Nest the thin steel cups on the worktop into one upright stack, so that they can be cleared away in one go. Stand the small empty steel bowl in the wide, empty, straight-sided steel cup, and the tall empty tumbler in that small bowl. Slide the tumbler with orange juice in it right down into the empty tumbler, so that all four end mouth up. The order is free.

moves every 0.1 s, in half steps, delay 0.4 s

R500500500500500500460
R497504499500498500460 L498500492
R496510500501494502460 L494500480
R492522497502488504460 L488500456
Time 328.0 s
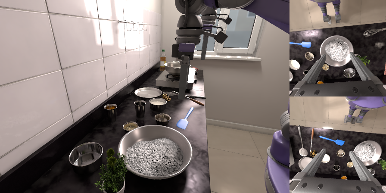C523 R570531436500600500468500405080e646507384 L529545360500600500468500405080e611508305

R485534497503480505500 L481500431
R478548498504472507500 L478500415
R474562498505464509500 L474500408
R467576497508456511500 L475500414
R461588496511450512500 L480500429
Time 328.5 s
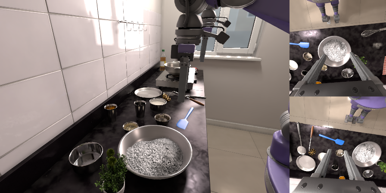C523 R568535436498600501474500403035e647506383 L527545353500600500468500405080e612508304

R459592495511446512500 L486500448
R460592496513446511500 L492500468
R458594497515446512500 L496500484
R460594496517448511500
R460592494519448510500 L499500498
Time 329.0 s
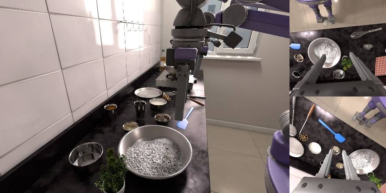C523 R559556435487599505514507401030e654506379 L521545331500600500468501405080e615507301

R461590496521450509500
R462582497520454508500
R467574497519458506500
R471564497518464504500
R476554497515470503500
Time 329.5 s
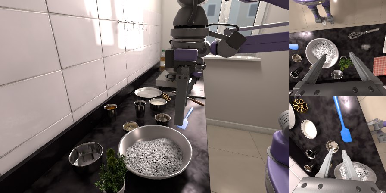C523 R548582434473596511559525423030e656506379 L520545327500600500468500405080e616507301

R481544499513476502500
R486536499511482503500
R488526499508486503500
R493514499504492500500
R497508499502496499500
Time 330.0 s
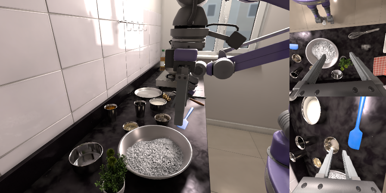C523 R540600433464592516580539454030e650506382 L520545327500600500468500405080e616507301

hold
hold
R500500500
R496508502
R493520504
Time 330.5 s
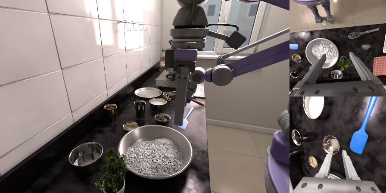C523 R537606433462591517583542464030e647506384 L520545327500600500468500405080e615507301

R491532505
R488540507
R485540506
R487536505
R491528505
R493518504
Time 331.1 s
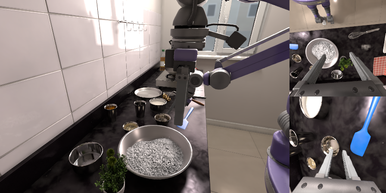C523 R536611434462591517583542464030e644507385 L520545327500600500468500405080e615507301

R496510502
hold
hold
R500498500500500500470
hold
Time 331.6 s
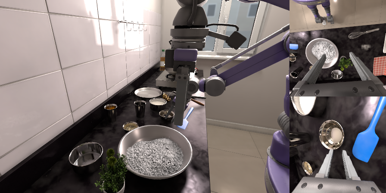C523 R533619435461591517583542464030e636509388 L520545327500600500468500405080e616507301

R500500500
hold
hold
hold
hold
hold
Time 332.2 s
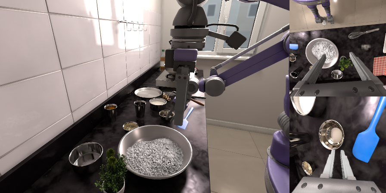C523 R533619435462591517583542464010e636509389 L520545327500600500468500405080e615507301

R502492499500500500513
R506482499
R513468500501502502500
R521460505501504502517
R527462517501506502500
R534470530502508504500
R533478532502508504500
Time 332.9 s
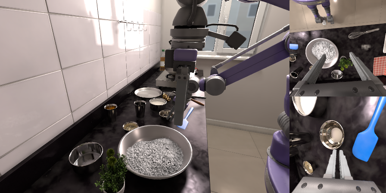C523 R533617435462591517583542464009e637509388 L520545327500600500468500405080e615507301

R527482526502508504500
R518488517501506502500
R510494511
R505498504500502500500
R501500502
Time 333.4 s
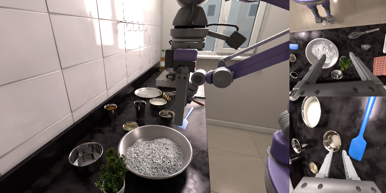C523 R541608440460590520580544459030e647507384 L520545327500600500468500405080e615507301

hold
hold
R498510501
R495520503
R491530505
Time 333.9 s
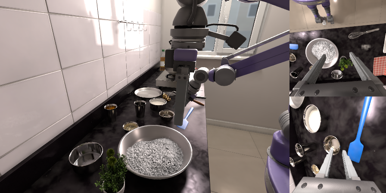C523 R544606443460589522578545457030e649506382 L520545327500600500468500405080e615507301

R489538506
R488538507
R488534507
R489526506
R493518504
hold
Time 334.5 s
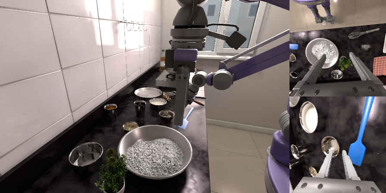C523 R542612444460589522578545457030e644507385 L520545327500600500468500405080e616507301

hold
R500500500500500500470
hold
hold
hold
